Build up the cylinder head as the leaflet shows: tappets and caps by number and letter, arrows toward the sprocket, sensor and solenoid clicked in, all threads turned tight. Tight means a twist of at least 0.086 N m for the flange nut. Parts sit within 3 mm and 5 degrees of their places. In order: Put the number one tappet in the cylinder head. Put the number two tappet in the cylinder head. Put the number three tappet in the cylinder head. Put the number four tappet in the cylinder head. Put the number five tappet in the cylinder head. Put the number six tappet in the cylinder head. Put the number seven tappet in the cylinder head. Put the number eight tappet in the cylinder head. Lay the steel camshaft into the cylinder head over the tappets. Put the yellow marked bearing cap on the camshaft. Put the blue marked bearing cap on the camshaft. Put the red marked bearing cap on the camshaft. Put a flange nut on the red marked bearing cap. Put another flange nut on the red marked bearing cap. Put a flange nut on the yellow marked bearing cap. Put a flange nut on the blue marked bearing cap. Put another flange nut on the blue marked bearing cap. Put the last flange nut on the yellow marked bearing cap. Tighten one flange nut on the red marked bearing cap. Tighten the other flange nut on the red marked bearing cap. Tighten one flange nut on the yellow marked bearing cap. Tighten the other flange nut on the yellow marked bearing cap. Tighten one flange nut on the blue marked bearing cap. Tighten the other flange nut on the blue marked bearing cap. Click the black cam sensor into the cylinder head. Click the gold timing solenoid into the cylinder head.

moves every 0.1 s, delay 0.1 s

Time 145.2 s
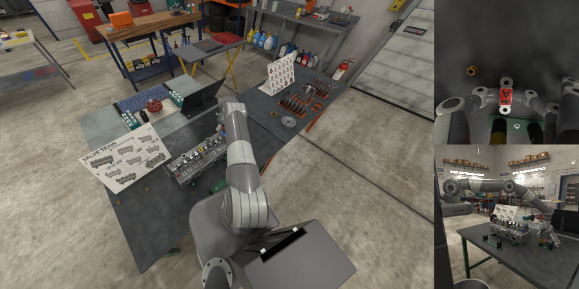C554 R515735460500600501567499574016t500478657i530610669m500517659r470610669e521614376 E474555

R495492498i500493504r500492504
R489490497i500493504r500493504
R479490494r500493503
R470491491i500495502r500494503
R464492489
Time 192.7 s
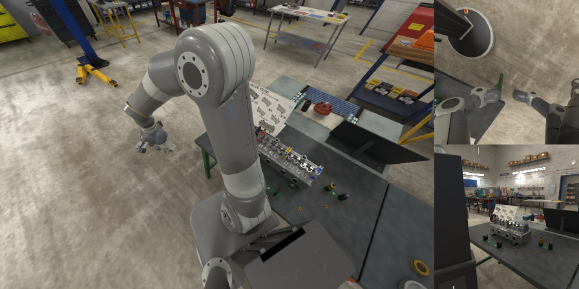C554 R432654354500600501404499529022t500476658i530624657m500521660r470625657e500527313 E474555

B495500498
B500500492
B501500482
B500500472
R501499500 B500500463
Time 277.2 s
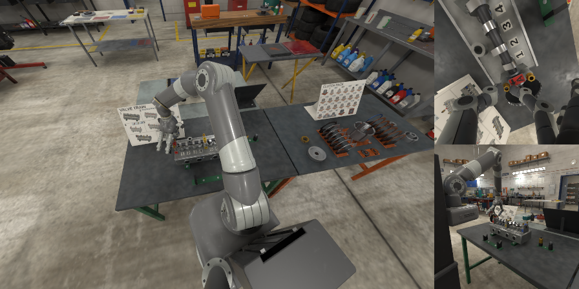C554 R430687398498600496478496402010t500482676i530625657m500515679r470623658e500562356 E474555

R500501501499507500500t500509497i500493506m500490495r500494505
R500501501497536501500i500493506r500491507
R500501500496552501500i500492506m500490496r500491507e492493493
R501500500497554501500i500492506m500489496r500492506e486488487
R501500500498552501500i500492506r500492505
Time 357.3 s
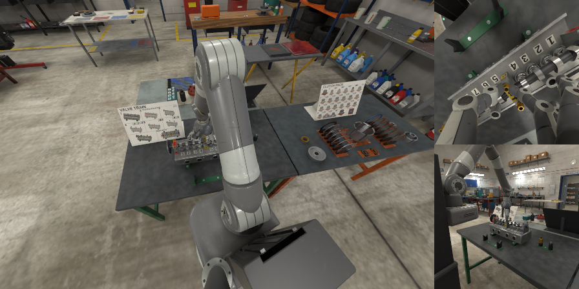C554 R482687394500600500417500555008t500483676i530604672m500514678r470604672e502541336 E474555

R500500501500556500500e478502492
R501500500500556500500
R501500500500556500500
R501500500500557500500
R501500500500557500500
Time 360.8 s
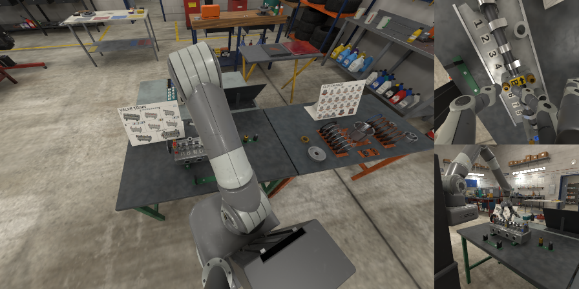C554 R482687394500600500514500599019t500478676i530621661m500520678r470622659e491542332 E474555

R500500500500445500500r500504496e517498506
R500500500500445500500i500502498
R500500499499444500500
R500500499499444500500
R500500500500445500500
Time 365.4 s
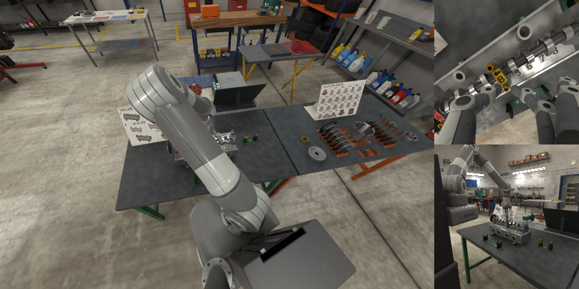C554 R482687394500600500591500459017t500478676i530609670m500519678r470610669e468550324 E474555

Ri500510492r500513490
Rt500500499i500509493
Ri500507494
hold
Ri500503497r500503497
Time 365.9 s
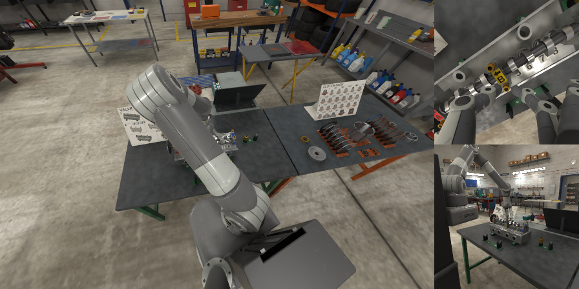C554 R482687394500600500591500459018t500478676i530622659m500520678r470622660e468550324 E474555

R500500500500494500500t500499500m500501500
R500499500500481500500r500503497
R501499500500469500500
R501501500500460500500
R500503500500455500500r500504496
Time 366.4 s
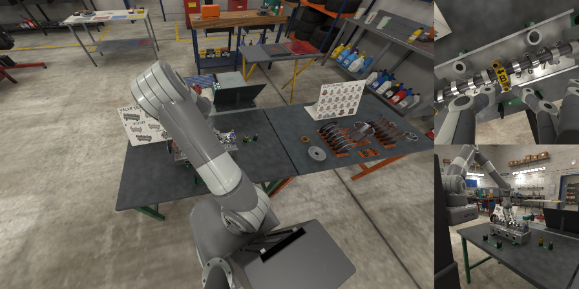C554 R482687394500600500599500485020t500478676i530622659m500520678r470622660e472548325 E474555

R500504500500453500500
R500502500500461501500
R500501500500479501500r500504496
R500500500500493500500t500505500i500503498m500495500r500503497
hold
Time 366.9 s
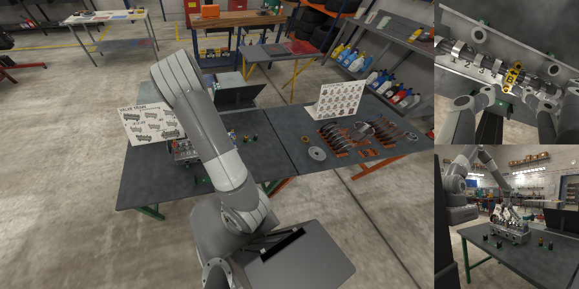C554 R482688394500600501584500554020t500477676i530622659m500521678r470622660e481545329 E474555

Rm500495500
Rt500505500m500494500
Rt500499500m500494500
Rt500503499m500495498
Rt500512495i500495504m500483492r500501499
Rt500521491i500493506m500472485r500497503
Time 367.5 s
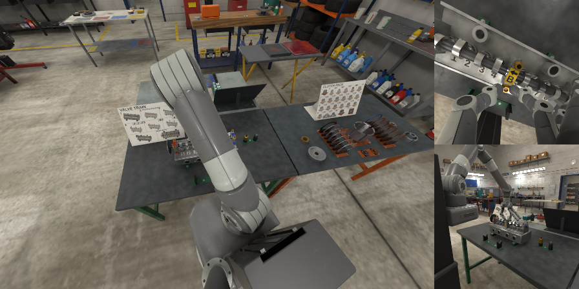C554 R482688394500600500584500555011t500480676i530625657m500515679r470621660e481545329 E474555

R500500500500507500500t500523489i500492506m500467481r500493505
R500500500500521500500i500492506m500467482r500492506
R500500500500531500500t500522490i500492506m500467482r500492506
R500499500500535501500i500492505r500492505
R500499500500529501500i500492505r500492505
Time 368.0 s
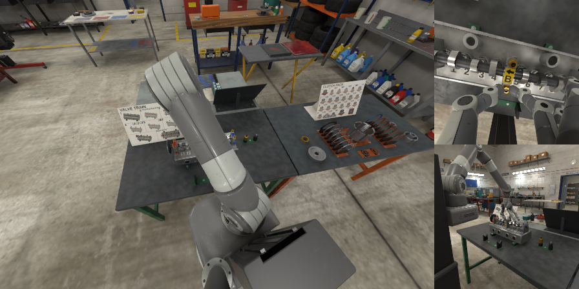C554 R482689394500600500596500530007t500483675i530614665m500513677r470613667e477546327 E474555

R500499500500516500500i500492505r500495503
R501499500500507500500t500520491i500492505m500471485r500494503
Rt500522490i500492504m500468483r500494503
Ri500491504
Ri500493504r500495502
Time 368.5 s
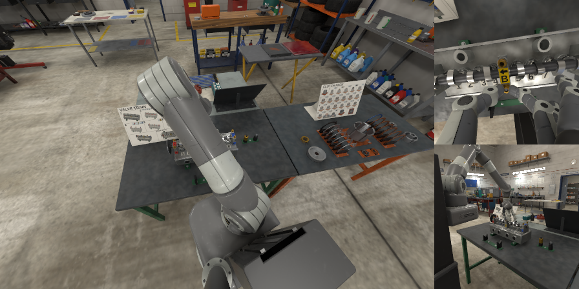C554 R482689394500600500600500500007t500483675i530602673m500513677r470602673e474547326 E474555

Rr500495502
Rt500512495i500499500m500481492r500498501
Rt500501500i500502498m500498500r500503499
Rt500499500i500503498m500501500
R500500500t500498500m500502500
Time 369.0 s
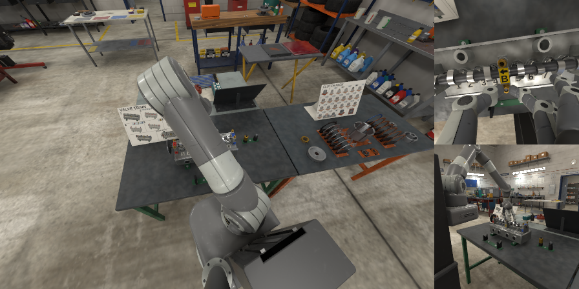C554 R482688394500600500600500501009t500482676i530595675m500514678r470598675e474547326 E474555

Rt500497499m500503499
Rt500497499m500503499
Rt500497499m500503499
R500500500t500499500i500506497m500503500r500506497
Rt500499501i500514492m500503501r500514491
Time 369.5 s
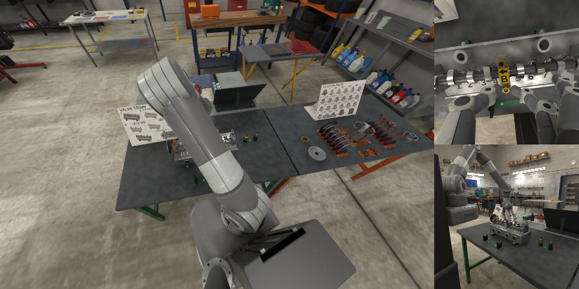C554 R482688394500600500600500500017t500478675i530598674m500518677r470601674e474547326 E474555

Ri500516490r500515490
Ri500514491r500516488
Ri500511492r500512491
Ri500508494r500508493
R500500500500490500500i500507495
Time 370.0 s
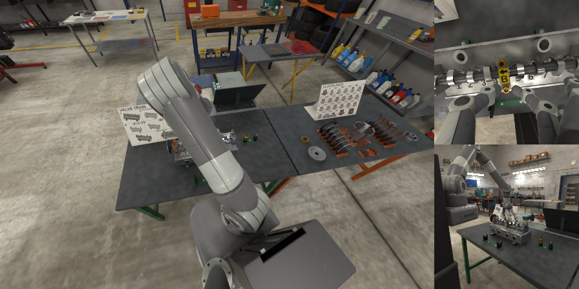C554 R482689394500600500600500500020t500477676i530617663m500520678r470620661e474547326 E474555

R500500500500468500500i500505496r500501499
R500499501500462500500r500505496
R501499501500477500500r500505496
R500500500500492500500t500506500m500495500
Ri500504496
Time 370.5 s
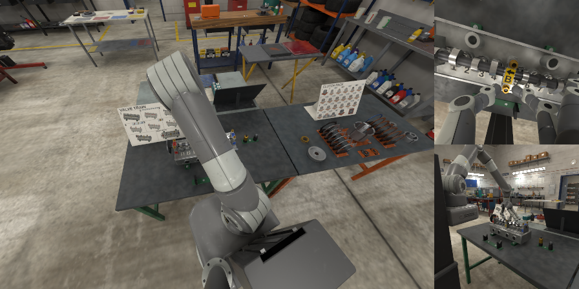C554 R482688394500600500591500542020t500477676i530620661m500520678r470624657e479545328 E474555

Rt500506500m500495500
Rt500501500m500495500
Rm500495500
Rt500505498m500495498
Rt500514494i500502498m500483492r500498501
Rt500522490i500498501m500472485r500495504
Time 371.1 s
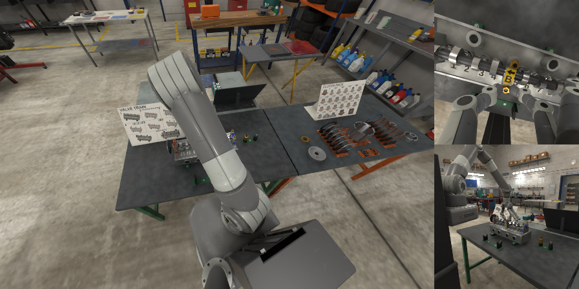C554 R482688394500600500590500543010t500481677i530619662m500514678r470623658e479545328 E474555

R500500500500507500500t500525488i500495504m500468482r500492507
R500500500500522500500t500524489i500494504r500493505
R500499500500533500500i500496503r500495504
R500499499500536500500i500498501r500495503
R501500499500532500500r500493504
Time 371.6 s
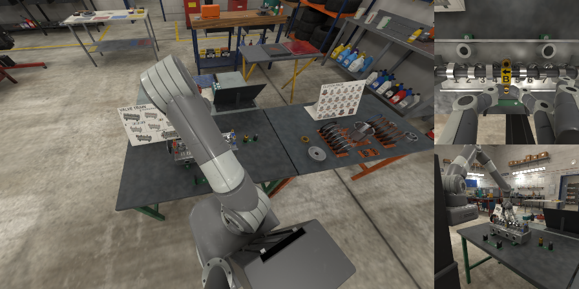C554 R482689394500600500600500508007t500483676i530608670m500513677r470612668e476547327 E474555

R501500499500525500500t500518492i500500499m500475487
R501500500500516500500i500502499r500493504
R501500500500507500500t500521490m500471485r500493504
R501500499t500523489m500467482r500493503
hold
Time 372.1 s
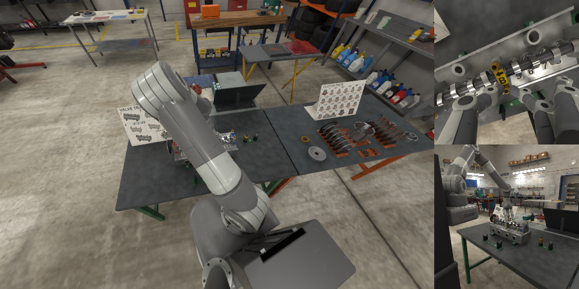C554 R482688394500600501597500475008t500483676i530606672m500514677r470601674e471549325 E474555

Rm500468483r500497501
Rt500513495m500481492
Rt500501500i500499500m500498500r500502500
Rt500499500m500501500
Rt500498500m500502500
Rt500497499m500503499
Rt500496499i500508495m500504499r500506497
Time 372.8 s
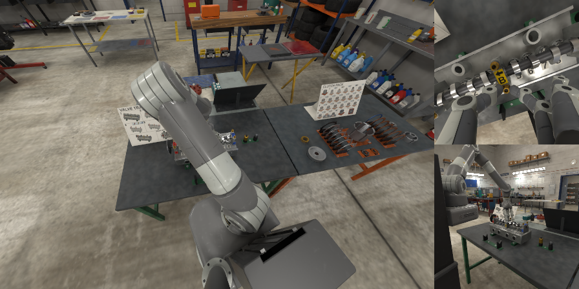C554 R482688394500600501597500475012t500480676i530601675m500516678r470600675e471549325 E474555

Rt500496499i500515490m500504500r500513492
Ri500520486r500513491
Rt500499500r500511492
Ri500509493r500512491
Ri500505495r500511491
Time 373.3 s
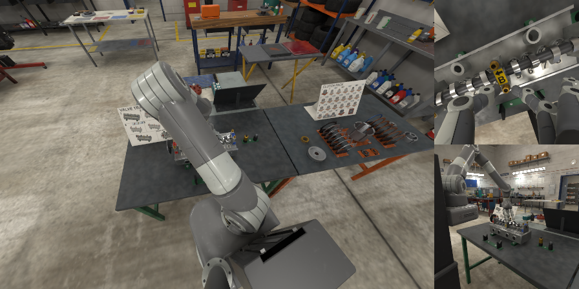C554 R482689394500600500597500475021t500476675i530616664m500520678r470613666e471549325 E474555

Ri500506495r500508493
hold
R500496500r500503498
R500489500500499500500
R500486500500493500500t500501500m500498500
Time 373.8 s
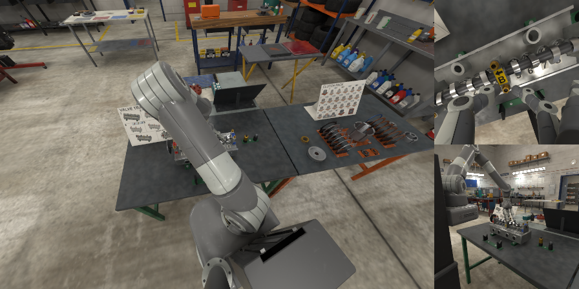C554 R482688394500600500597500475021t500476676i530625657m500520678r470624657e471549325 E474555

R500488501500484500500t500504499i500497503m500494498r500495504
R499492503499474500500t500501500i500500499m500501500r500499500
R499495505499464500500i500500499r500501499
R499496505500455500500i500502498
R499496505500449500500
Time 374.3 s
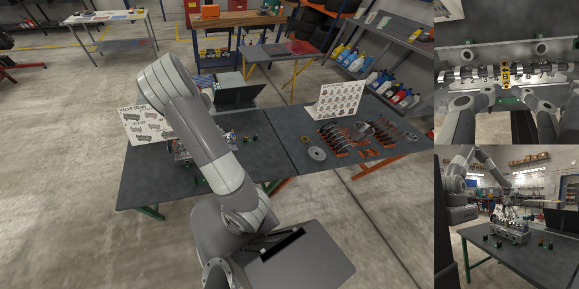C554 R482682395500600500599500514018t500478675i530623658m500519677r470623658e477544324 E474555

R499496505500447500500
R499496506500447500500
R499497505500446500500
R499497505500446500500
R499496505500446500500e516498507
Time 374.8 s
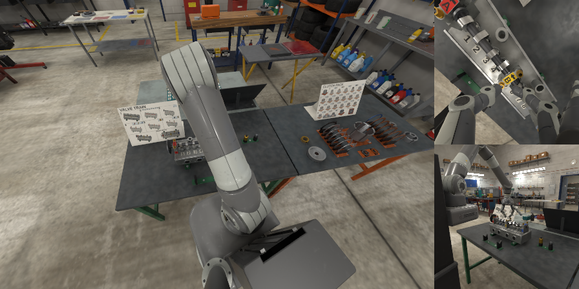C554 R481680398500600501539499592020t500478675i530625656m500521678r470625656e488541329 E474555

R499496506499447500500
R499496505499447500500
R499497505500447500500
R499497506500446500500
R499496506500446500500
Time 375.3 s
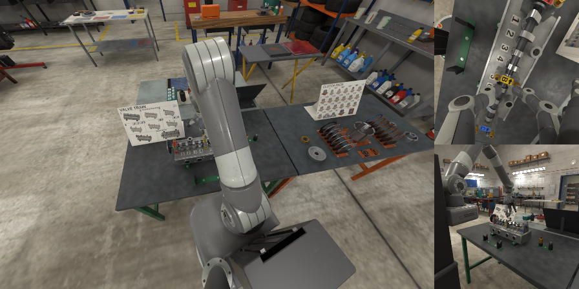C554 R481679401500600500440500580020t500478675i530625656m500521678r470625656e498540333 E474555

R499497505500447500500
R499497505500447500500
R499496506500446500500
R499496506500446500500
R499497505500448500500
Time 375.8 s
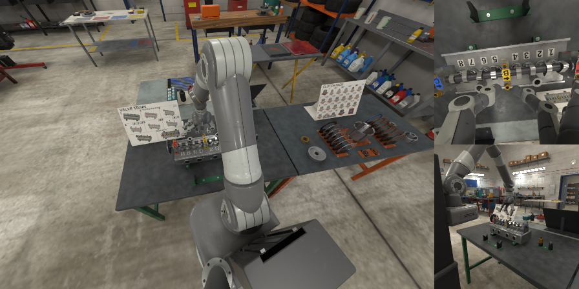C554 R480676404500600500401500487020t500478675i530625656m500521678r470625656e507540337 E474555

R499497505500450500500
R499498505500454500500
R499500504500461500500
R499506503500470500500
R500516502500479500500
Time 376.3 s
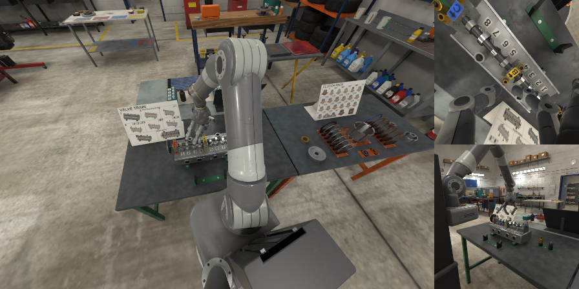C554 R479675407500600500450500413020t500478675i530625656m500521678r470625656e515542341 E474555

R500521501500488500500e497510511
R500518501500495500500
R499511500
R500505500
R500501500500500500500
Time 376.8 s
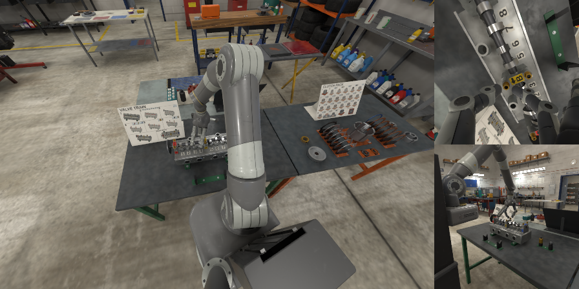C554 R479684407500600500470500404020t500478675i530625656m500521678r470625656e515546346 E474555

hold
R500500500
hold
hold
R500503500500499500500
R500505499500497500500
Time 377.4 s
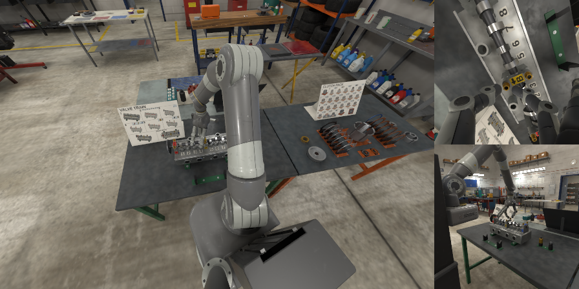C554 R479684407500600500471500404020t500478675i530625656m500521678r470625656e515546346 E474555

R500505500500497500500
R500504500500498500500t500503500m500497500
Rt500504500m500496500
Rm500496500
Rt500504500m500496500
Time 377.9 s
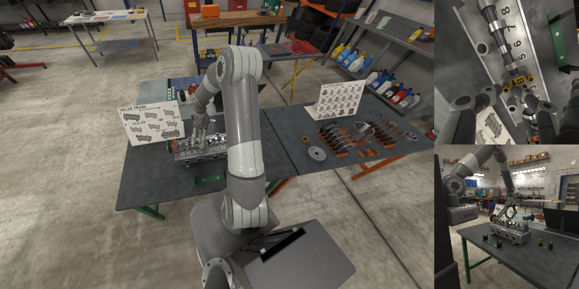C554 R479687407500600500474500403015t500480675i530625656m500518678r470625656e515548347 E474555

Rt500499500m500496500
Rm500496500
Rm500499500
Rt500503499i500498502m500497498r500498501
Rt500507498i500493506m500493497r500494505
Rt500509497i500493506m500489495r500493506
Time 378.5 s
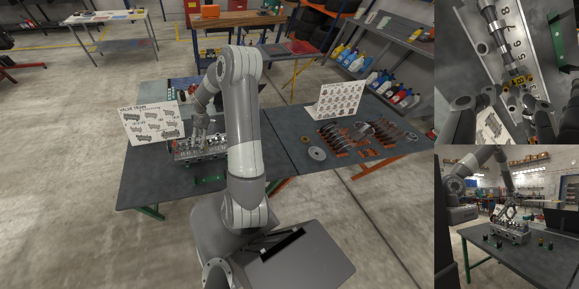C554 R479686407500600500474500403011t500480675i530624657m500514677r470624658e515548347 E474555

R500500500i500492506m500490496r500492506
Ri500492506r500492506
R500500500500503500500i500492506r500492506
R499500500500523500500i500492505r500492505
R499500500500545500500t500506498i500492505r500492505
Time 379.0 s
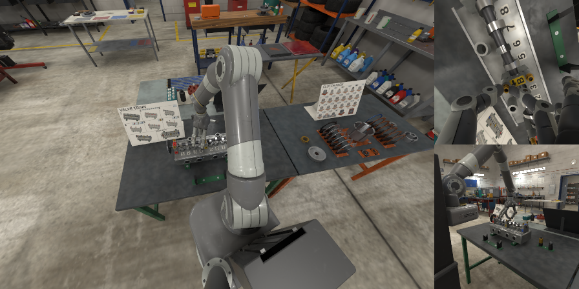C554 R479687407500600500468500405009t500482675i530612667m500514677r470612666e515548347 E474555

R499500500500555500500i500492505r500492505
R500500500500557500500i500492505r500492505
R500500500500558500500i500492505r500492505
R500500500500558500500i500493503r500492504
R500499500500558500500
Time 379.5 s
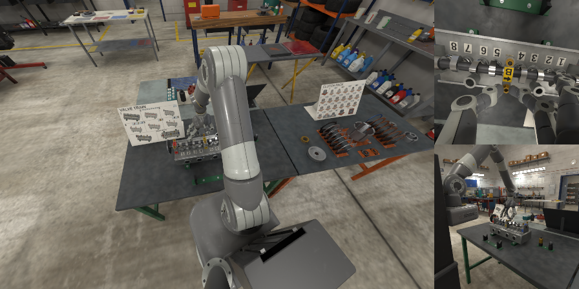C554 R479687407500600500401500483009t500482675i530600674m500514677r470600674e506546344 E474555

R500499500500557500500
R500500500500557500500i500497501r500497501
R501500500500558500500e476502492
R501499500500558500500
R500500500500558500500
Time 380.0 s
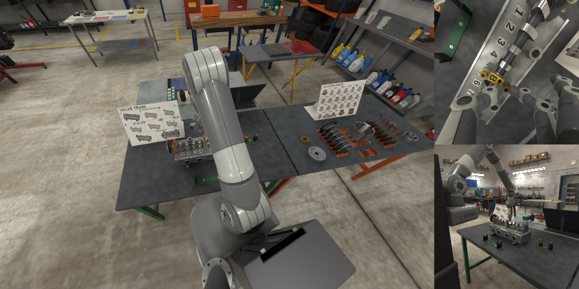C554 R479687408500600500442500582009t500482675i530595676m500514677r470594676e494547340 E474555

R501500500500557500500
R501499500500557500500
R501500499500558500500
R501500499500558500500
R501499499500557500500
